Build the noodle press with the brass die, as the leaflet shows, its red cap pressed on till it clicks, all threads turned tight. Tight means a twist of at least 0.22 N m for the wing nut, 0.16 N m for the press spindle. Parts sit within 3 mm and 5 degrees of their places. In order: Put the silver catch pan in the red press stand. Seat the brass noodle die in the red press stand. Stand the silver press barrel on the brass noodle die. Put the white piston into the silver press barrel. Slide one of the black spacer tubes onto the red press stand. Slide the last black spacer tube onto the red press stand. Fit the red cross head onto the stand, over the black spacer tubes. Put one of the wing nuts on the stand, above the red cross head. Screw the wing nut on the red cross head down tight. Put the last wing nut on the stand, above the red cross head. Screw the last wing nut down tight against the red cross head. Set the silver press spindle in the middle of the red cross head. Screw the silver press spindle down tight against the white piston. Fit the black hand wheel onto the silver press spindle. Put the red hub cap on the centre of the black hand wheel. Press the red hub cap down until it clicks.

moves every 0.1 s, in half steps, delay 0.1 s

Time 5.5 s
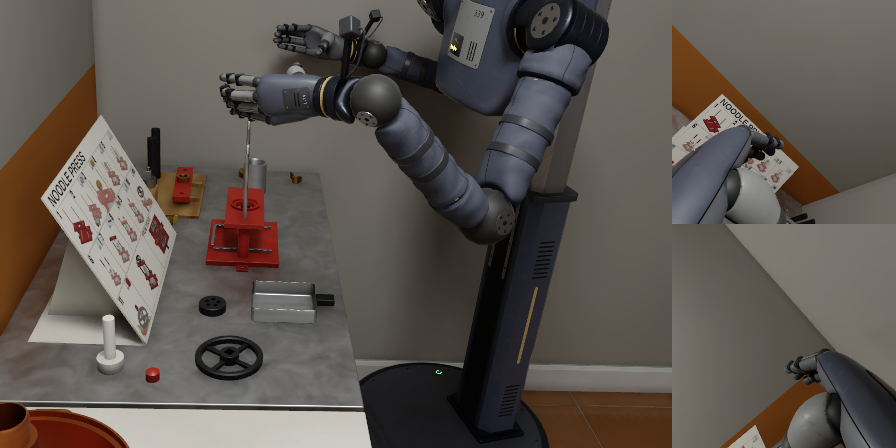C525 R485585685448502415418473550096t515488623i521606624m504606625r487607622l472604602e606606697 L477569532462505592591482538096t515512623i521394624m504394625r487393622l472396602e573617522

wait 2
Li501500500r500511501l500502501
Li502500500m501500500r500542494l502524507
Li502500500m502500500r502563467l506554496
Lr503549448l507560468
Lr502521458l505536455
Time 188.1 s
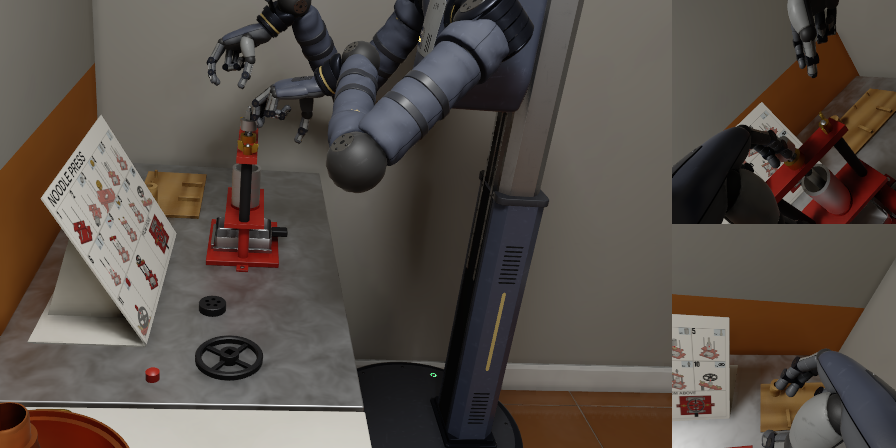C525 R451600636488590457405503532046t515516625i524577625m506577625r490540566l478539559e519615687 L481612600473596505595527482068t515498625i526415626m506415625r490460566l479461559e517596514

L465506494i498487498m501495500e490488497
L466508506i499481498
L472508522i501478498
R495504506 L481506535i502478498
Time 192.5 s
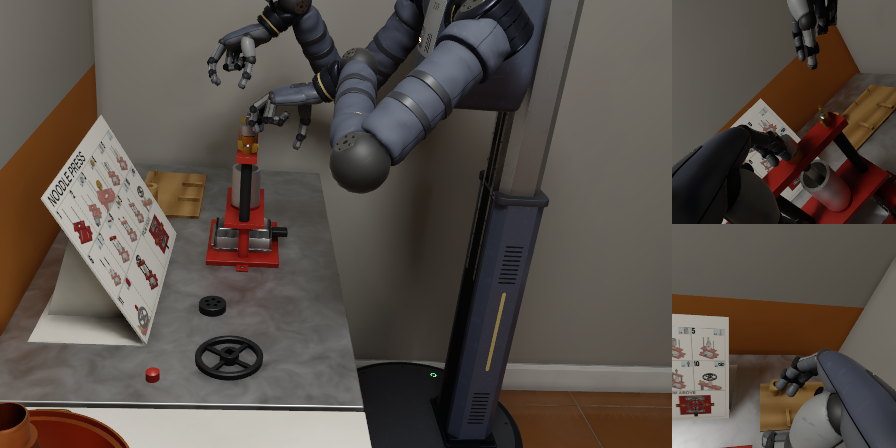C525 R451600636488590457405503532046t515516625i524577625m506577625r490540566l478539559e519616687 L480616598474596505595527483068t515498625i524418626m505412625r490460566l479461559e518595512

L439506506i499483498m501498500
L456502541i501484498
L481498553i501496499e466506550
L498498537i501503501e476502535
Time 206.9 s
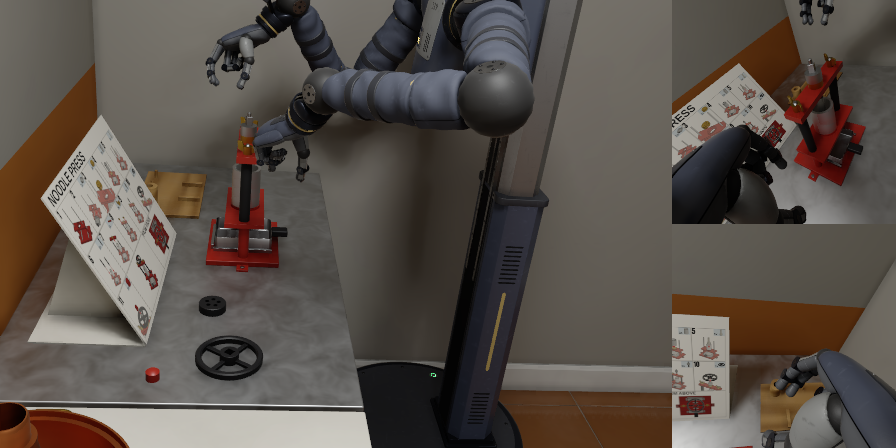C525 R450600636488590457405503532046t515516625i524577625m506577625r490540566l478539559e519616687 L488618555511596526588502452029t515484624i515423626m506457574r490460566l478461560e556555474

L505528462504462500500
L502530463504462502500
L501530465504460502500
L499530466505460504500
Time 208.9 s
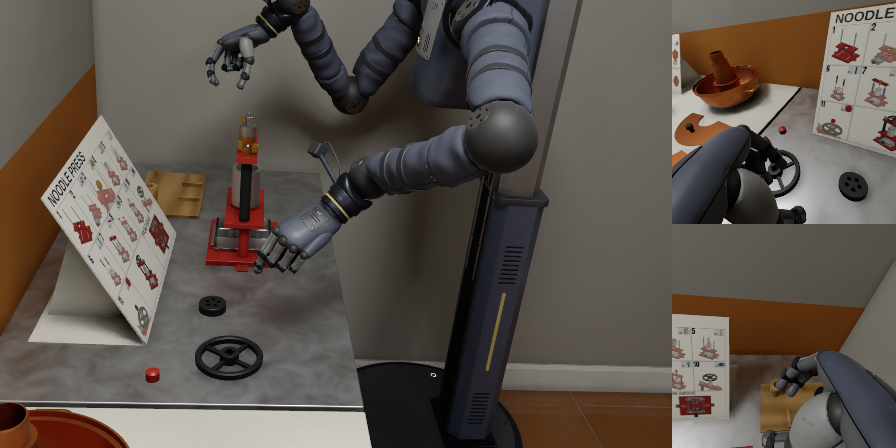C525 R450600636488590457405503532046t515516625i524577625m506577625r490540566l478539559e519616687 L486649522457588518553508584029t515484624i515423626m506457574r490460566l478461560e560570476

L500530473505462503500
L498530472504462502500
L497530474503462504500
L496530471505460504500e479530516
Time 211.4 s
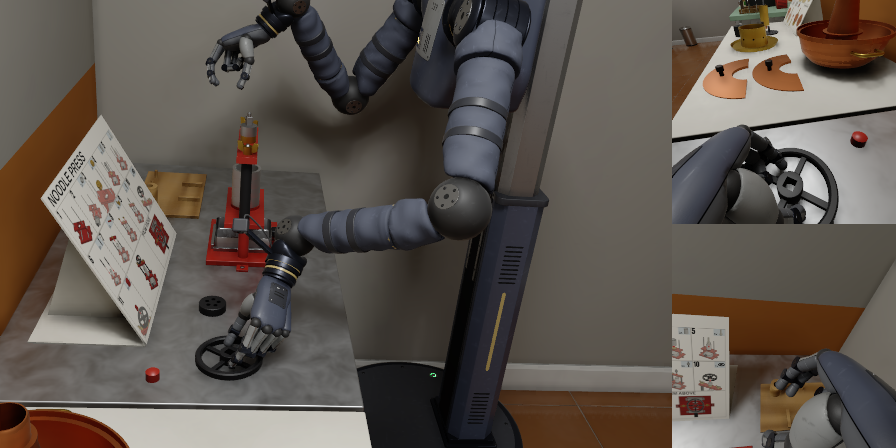C525 R450600636488590457405503532046t515516625i524577625m506577625r490540566l478539559e519616687 L473677499448585487475500597027t515482624i515424626m506457574r490460566l478461560e556604498

Lt500495500i500506500
hold
Li500506500
Lt500496500i500507500
Lt500496500i500506500
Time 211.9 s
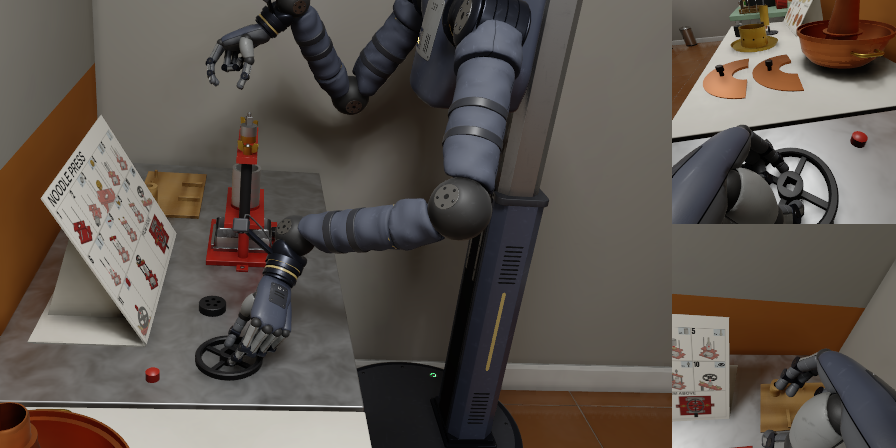C525 R450600636488590457405503532046t515516625i524577625m506577625r490540566l478539559e519616687 L473677499448585487475500597019t515478624i515430626m506457574r490460566l478461560e556604498

Lt500496500i501507500
Lt500496500i501507500
Lt500499500i500502499
Lt500493498i501508497m500500499r500500499l500500499
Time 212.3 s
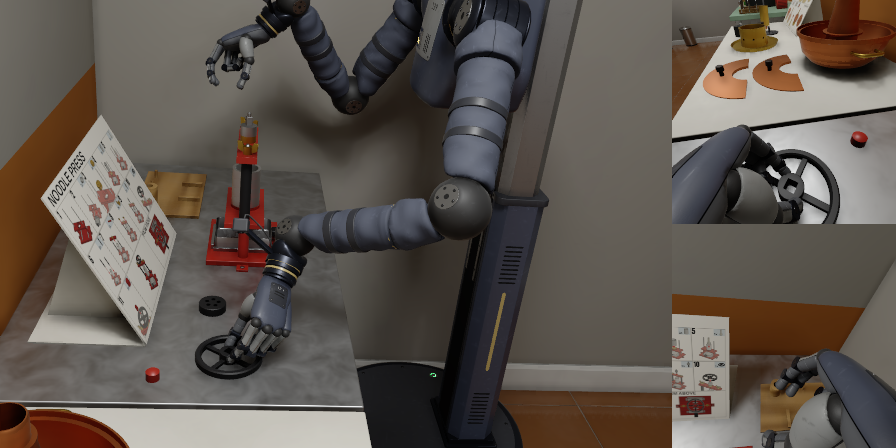C525 R450600636488590457405503532046t515516625i524577625m506577625r490540566l478539559e519616687 L473677499448585487475500597013t515475625i516436626m506457574r490460566l478461560e556604498

Lt501485496i502515495m500500497r500500497l501500497
Lt501479494i503520493
Lt502480494i503520493m500500497r500500497l501499497
L499486502500502500500t502479494i503520493m500500497r500500497e510500498
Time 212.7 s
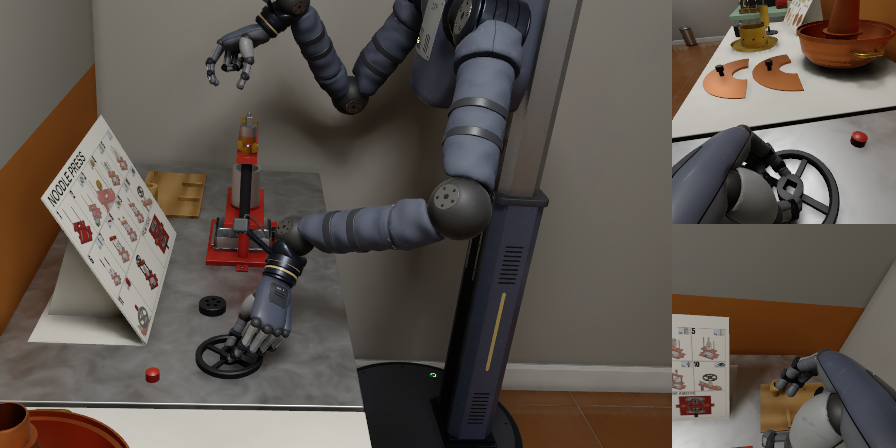C525 R450600636488590457405503532046t515516625i524577625m506577625r490540566l478539559e519616687 L473677499448585487475500597011t515473624i515438625m506456572r490460563l479461557e556604498

L500462504t501486497i502513496m500500497r500500497l500500498e518498495
L499440515500510500500t501490498i501510497m500500497r500500497l500500498e519488485
L499426535499520502500t502489497i502511497m500500497l500500498e515474474
L498418550499530502500t502486496i502513496m500500497r500499497l500499498
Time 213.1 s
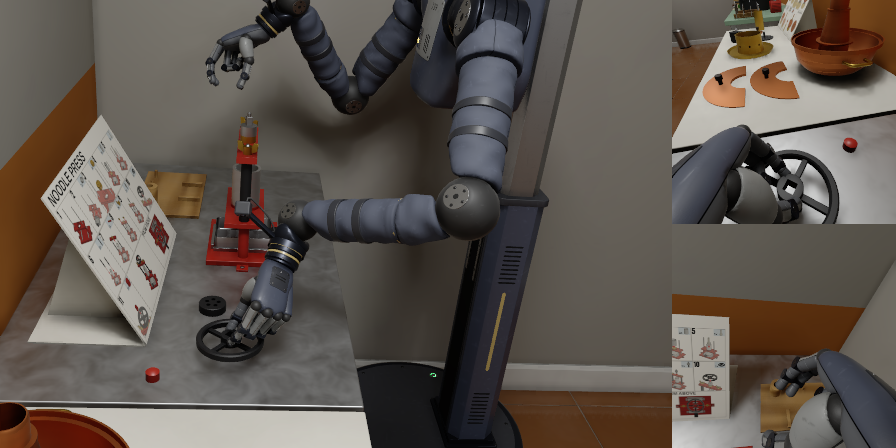C525 R450600636488590457405503532046t515516625i524577625m506577625r490540566l478539559e519616687 L473668502448585490481500598012t515474624i515438625m507456568r490460560l479460554e559603496

L497414561500536500500t502483496i503516495m500500497l500499498
L495414564500538500500t502482495i503518494m500500497l500499498
L493412564500538500500t502480494i503520492m500499498r500499499
L494412562500538500500t502478493i503522491m500499498l500499499e493464472
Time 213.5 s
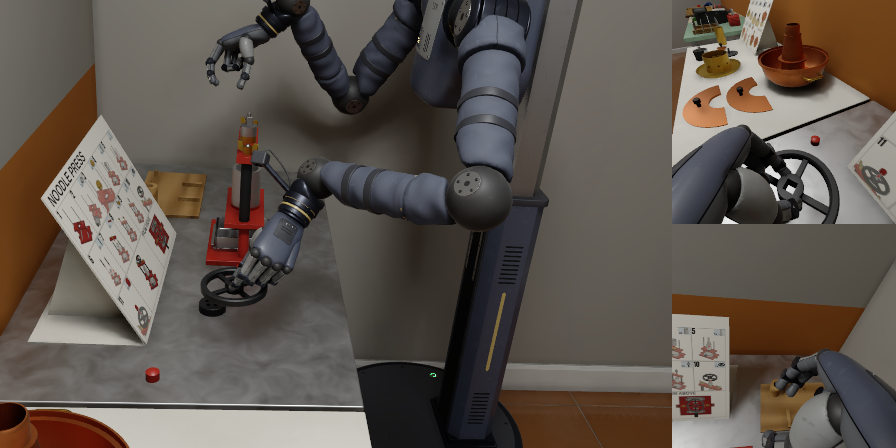C525 R450600636488590457405503532046t515516625i524577625m506577625r490540566l478539559e519616687 L472647517447584505510500599011t515473624i515438626m507456564r490459557l478459551e561594489

L494414562500540500500r499499499e488462474
L495414564500540500500t503477493r499499499e487466480
L495414564502538501500e486470484
L493416564502538501500
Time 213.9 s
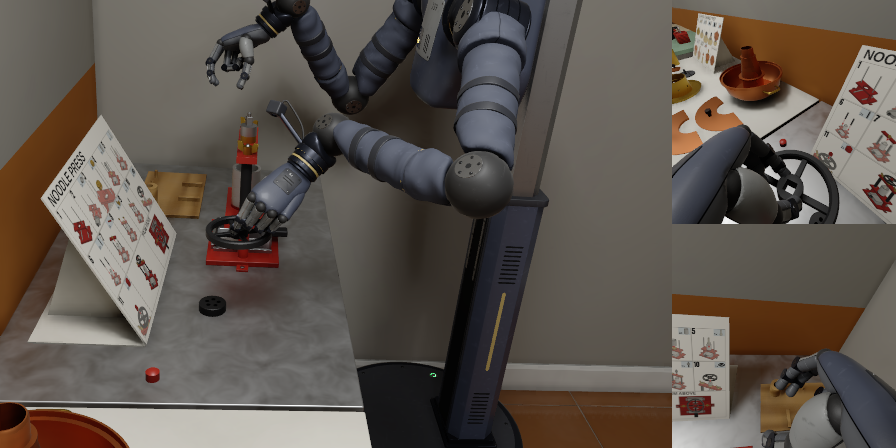C525 R450600636488590457405503532046t515516625i524577625m506577625r490540566l478539559e519616687 L471631530450585518535500594011t515473624i515439625m507455563r490458556l478458551e559589485

L493420564500540500500
L493426565500540500500
L493434565500538500500
L492442567500538500500
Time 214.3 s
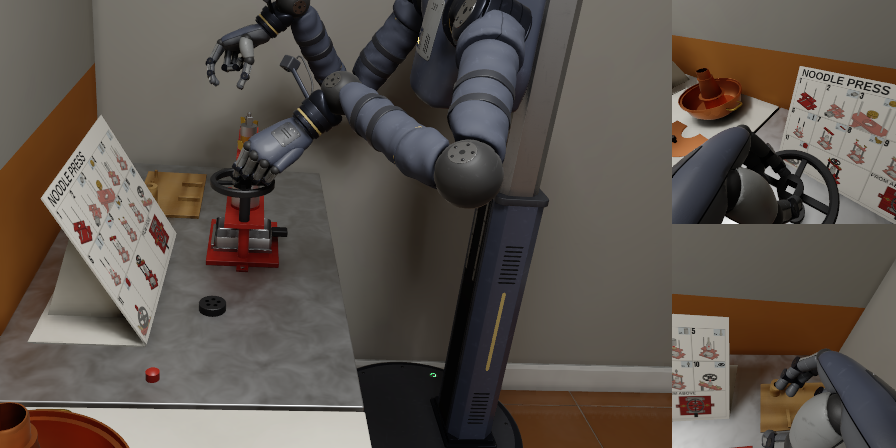C525 R450600636488590457405503532046t515516625i524577625m506577625r490540566l478539559e519616687 L470615544457585532560500580011t515473624i515439625m507455563r490458556l478458551e554585483

L493450568502538501500
L494458566502538501500e466492506
L493466565500540500500
L493472565500540500500
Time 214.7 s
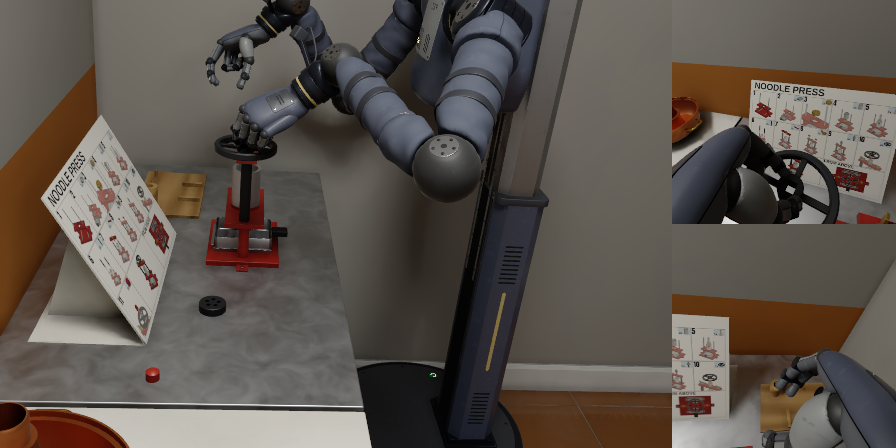C525 R450600636488590457405503532046t515516625i524577625m506577625r490540566l478539559e519616687 L469604560470585544582500557011t515473624i515439625m507455563r490458556l478458551e544584486

L492480567502538501500
L492484567502538501500
L493488565500538500500
L492492563500538500500
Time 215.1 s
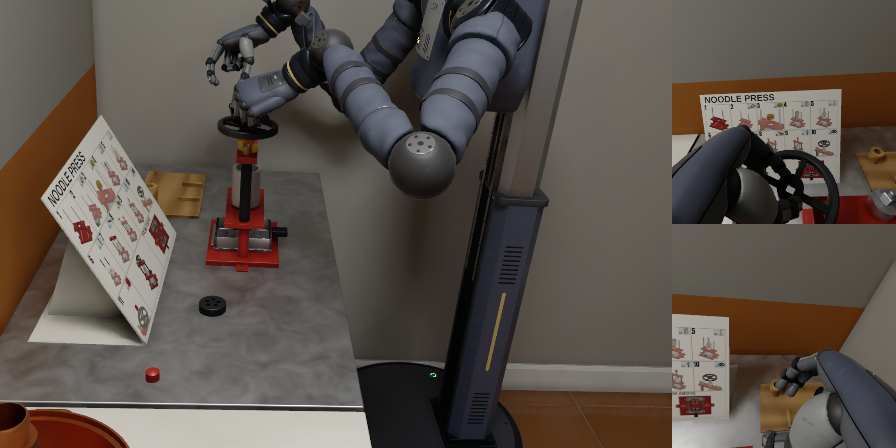C525 R450600636488590457405503532046t515516625i524577625m506577625r490540566l478539559e519616687 L468601573481584550594500535011t515473624i515439625m507455563r490458556l478458551e538585489

L491492564500538500500
L493492565500538500500e457496524
L493492568500540500500
L492490567502538501500
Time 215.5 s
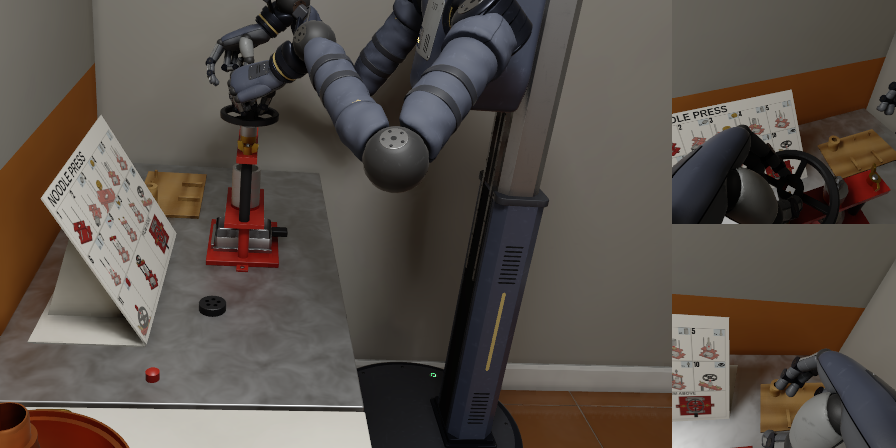C525 R450600636488590457405503532046t515516625i524577625m506577625r490540566l478539559e519616687 L467599587496585553600500507011t515473624i515439625m507455563r490458556l478458551e529585494

L492490567502538501500
L494498557500532500500
L495512542500524500500
L498516526500514500500
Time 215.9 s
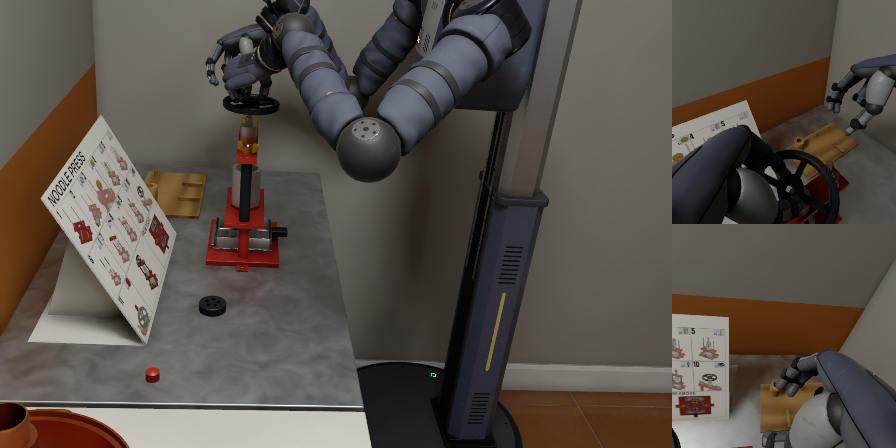C525 R450600636488590457405503532046t515516625i524577625m506577625r490540566l478539559e519615687 L466598601510585552598500481011t515473624i515439625m507455563r490458556l478458551e520585501

hold
L501500503
L500500500502500501500
hold
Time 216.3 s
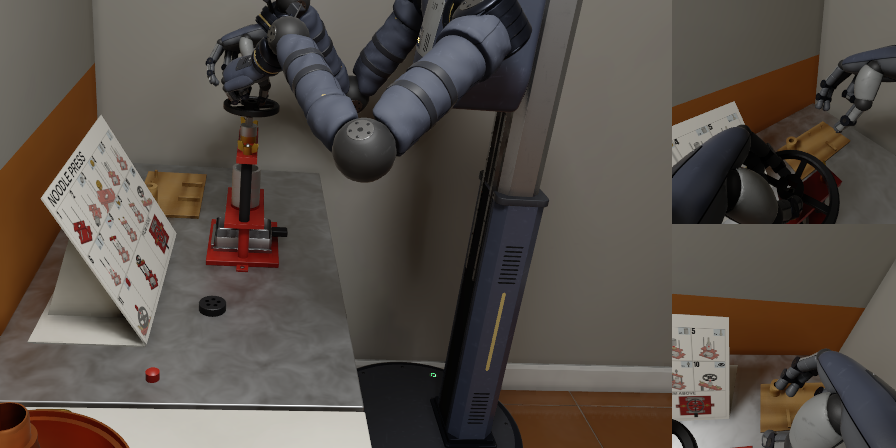C525 R450600636488590457405503532046t515516625i524577625m506577625r490540566l478539559e519615687 L466600603512585552597500477011t515473624i515439625m507455563r490458556l478458551e518586503

hold
L495500502500510500500
L491502505501518498500
L492502503
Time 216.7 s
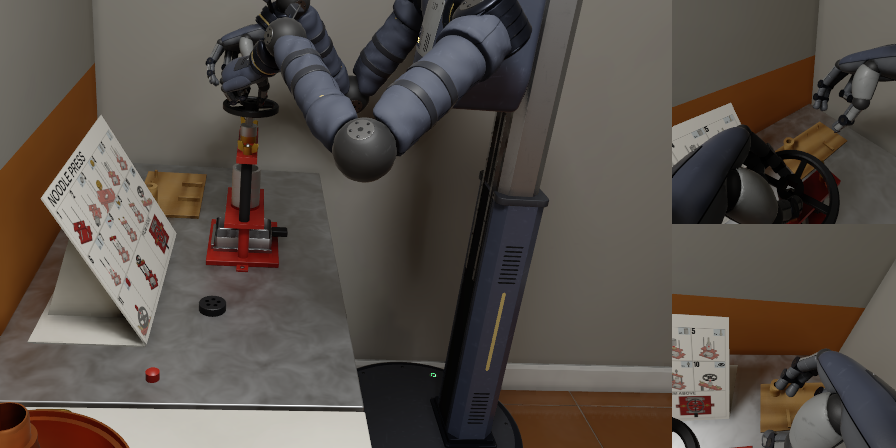C525 R450600636488590457405503532046t515516625i524577625m506577625r490540566l478539559e519615687 L465601603516584552595500470011t515473624i515439625m507455563r490458556l478458551e518586503

L497500501500504500500
hold
hold
hold
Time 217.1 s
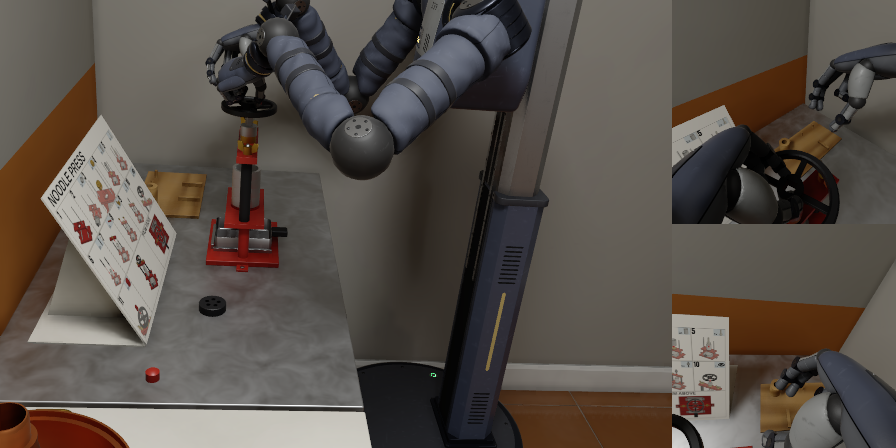C525 R450600636488590457405503532046t515516625i524577625m506577625r490540566l478539559e519615687 L465601604517584551595500468011t515473624i515439625m507455563r490458556l478458551e518585503

hold
L500500500500498500500
L500502500500494500500
L503504499501494498500
L503506499
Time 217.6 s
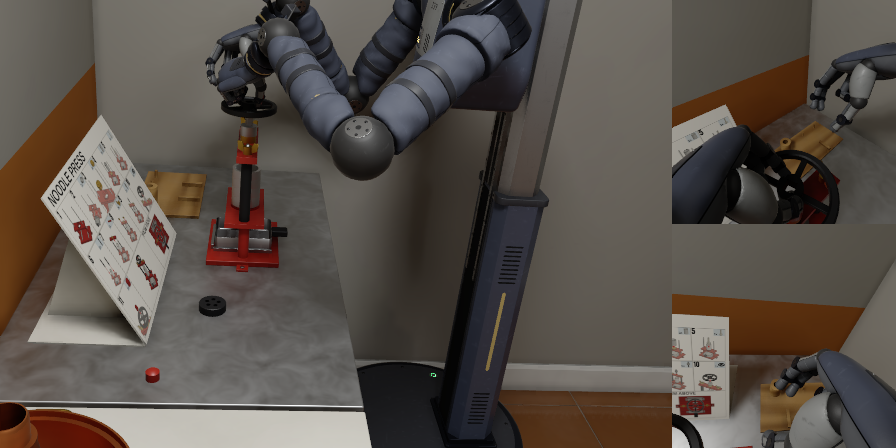C525 R450600636488590457405503532046t515516625i524577625m506577625r490540566l478539559e519615687 L465601604516584552596500470011t515473624i515439625m507455563r490458556l478458551e518586503

L502510501
L500512500
L500510500
L500510500
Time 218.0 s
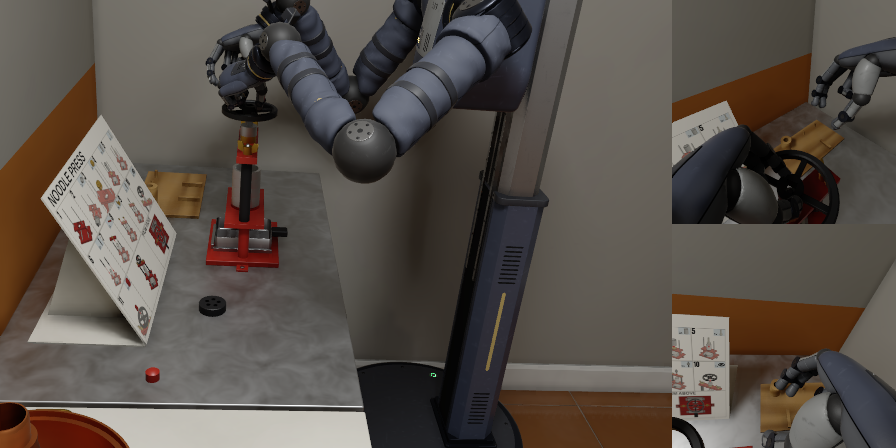C525 R450600636488590457405503532046t515516625i524577625m506577625r490540566l478539559e519615687 L465603604516584552596500471011t515473624i515439625m507455563r490458556l478458551e519587504

L500510500
L500510500
L500510500
L500510500
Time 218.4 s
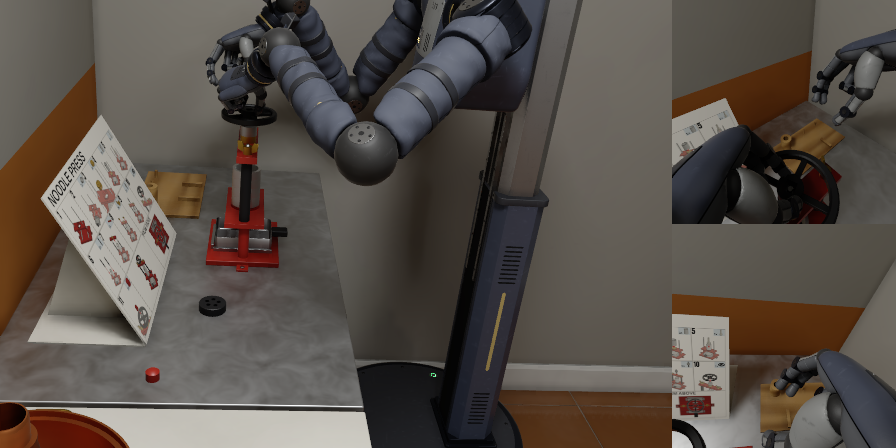C525 R450600636488590457405503532046t515516625i524577625m506577625r490540566l478539559e519615687 L465605604516584552596500471011t515473624i515439625m507455563r490458556l478458551e519588504

L500510500
L502510501
L502510501
L500510500
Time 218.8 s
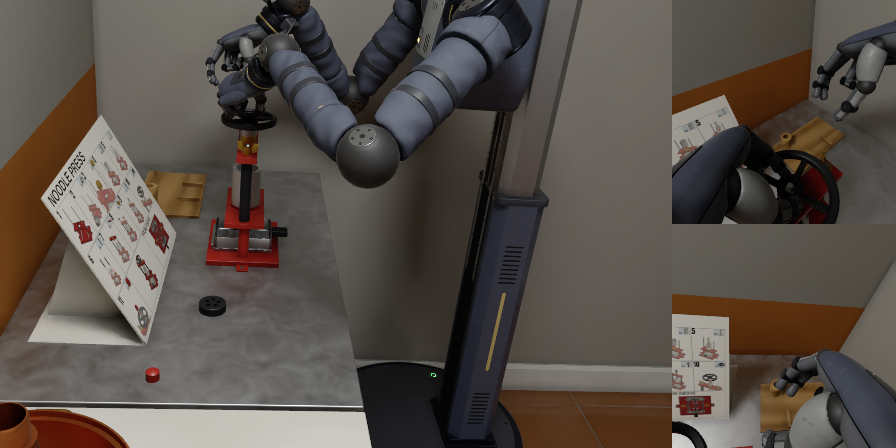C525 R450600636488590457405503532046t515516625i524577625m506577625r490540566l478539559e519615687 L465608604516584552596500471011t515473624i515439625m507455563r490458556l478458551e520589504

L500508500
hold
hold
Lt501488497i502511497
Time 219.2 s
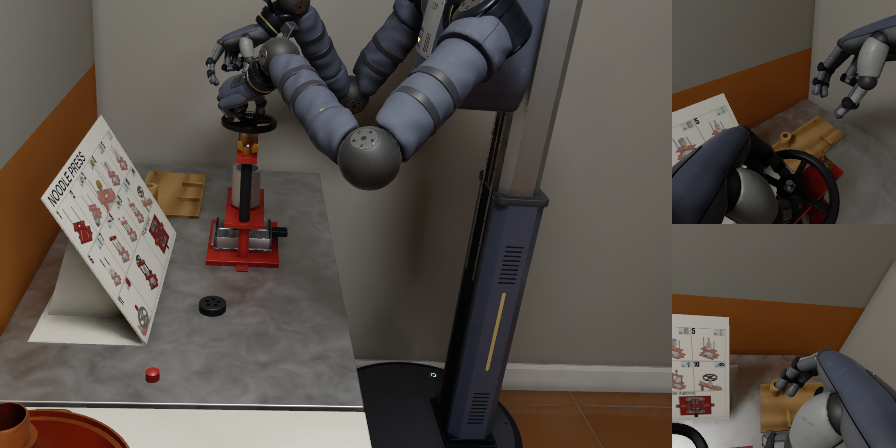C525 R450600636488590457405503532046t515516625i524577625m506577625r490540566l478539559e519615687 L465609604516584552596500471013t515474624i515438626m507455563r490458556l478458551e521589504

Lt499500500i500501500
Lt500501500i500499500
Lt500502500i500498500
Lt500503500i500497500
L500502500t500507500i500491500m500500502r500501502l500501501
Lt500509500i500488500m500503504r501503503l501502505
Lt500505500i500491500m500502507r500501506l500501503
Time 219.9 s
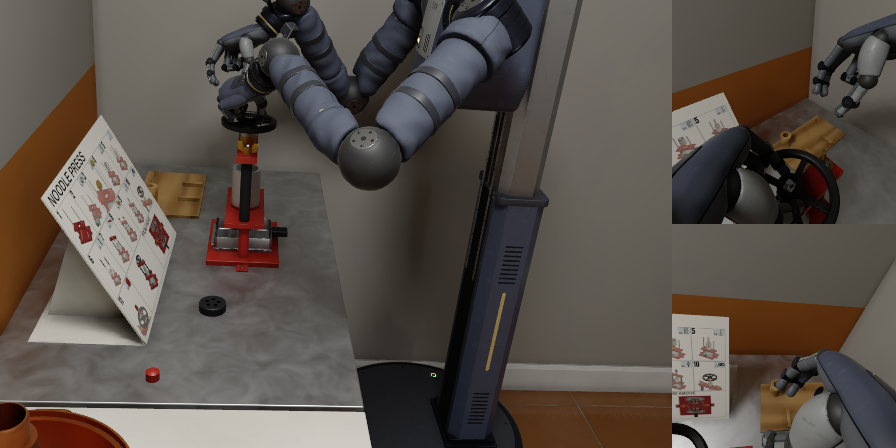C525 R450600636488590457405503532046t515516625i524577625m506577625r490540566l478539559e519615687 L465609604516584552596500471019t515478625i515433626m507455563r490458556l478458551e521590504

Lt500501500m500501507r500501504l501501505
Lm499499506r500500503l501501504
Lm499499504r500500502
Lr500500502l500501502
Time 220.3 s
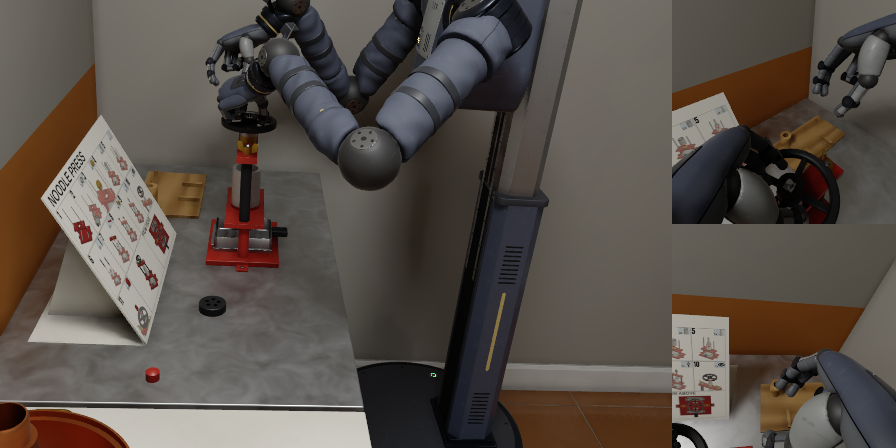C525 R450600636488590457405503532046t515516625i524577625m506577625r490540566l478539559e519615687 L465609604516584552596500471027t515483625i515424626m506457571r490460562l479460557e521590504

Lr500500502
Lm500500501r500500502l500500501
Lr500500502
L499486493
L497460483
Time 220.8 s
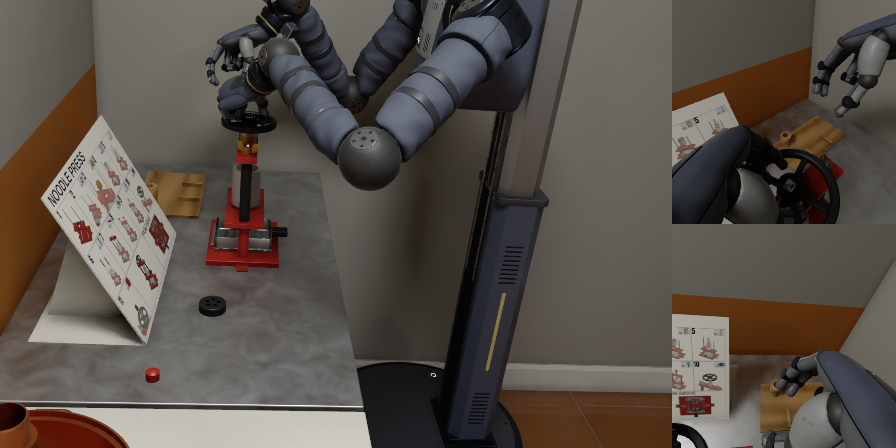C525 R450600636488590457405503532046t515516625i524577625m506577625r490540566l478539559e519615687 L465609604516584552596499471027t515482625i515424626m506457574r490460566l478461559e521590504

L492460461500494500500
L491490431500484500500e534478452
L493524410502476501500
L496544403502470501500
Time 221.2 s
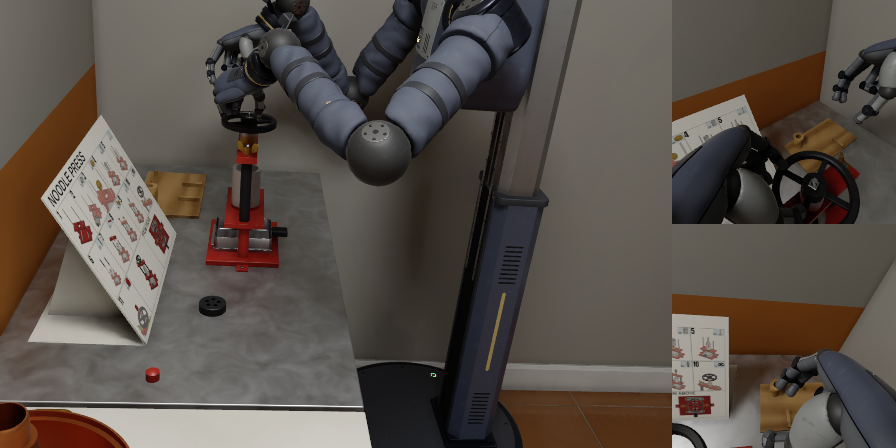C525 R450600636489590457405503532046t515516625i524577625m506577625r490540566l478539559e519616687 L463605593511584553598500479027t515482625i515424626m506457574r490460566l479461559e523585498

L498552403502468501500
L497554405503466504500
L496554407503466504500
L496554407502466501500
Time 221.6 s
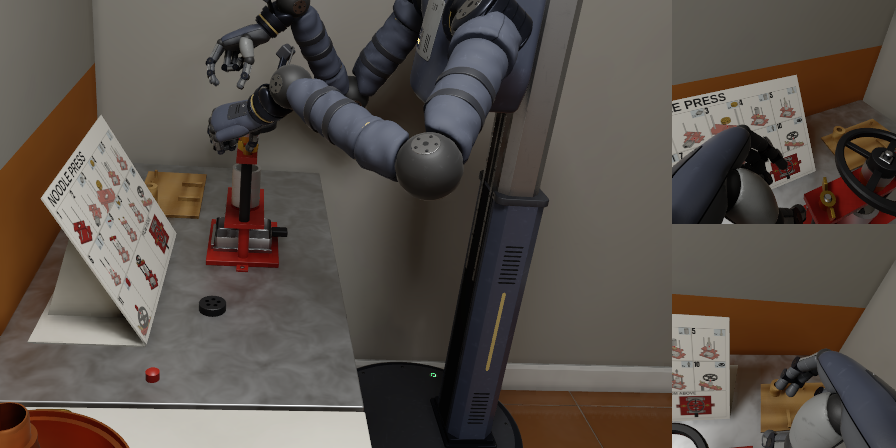C525 R450600636488590457405503532046t515516625i524577625m506577625r490540566l478539559e519616687 L462615572497583556600502503027t515482625i515424626m506457574r490460566l479461559e540584487

L497552405502464501500
L497554405502464501500
L496554407502464501500
L496554407502464501500e545494491
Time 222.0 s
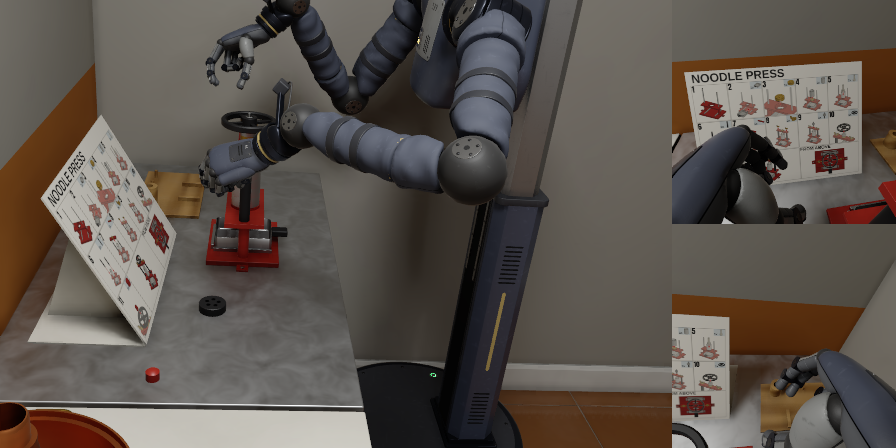C525 R450600636488590457405503532046t515516625i524577625m506577625r490540566l478539559e519616687 L460627552482582555596502529027t515482625i515424626m506457574r490460566l479461559e554583482

L496554407503464504500
L496554409503464504500
L496554407502464501500
L496552407502464501500
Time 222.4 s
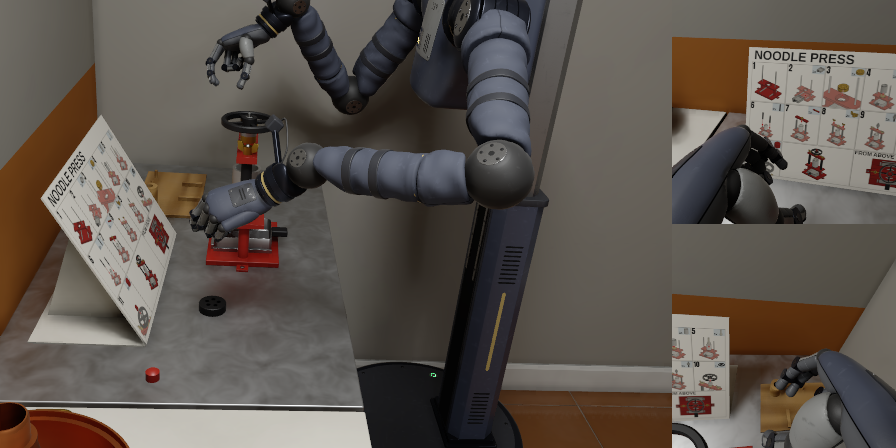C525 R450600636488590457405503532046t515516625i524577625m506577625r490540566l478539559e519616687 L459638532467580550585502553027t515482625i515424626m506457574r490460566l479461559e564583481

L496552409502464501500
L496554409502464501500
L496554409501464503500e514532520
L496554409501466503500
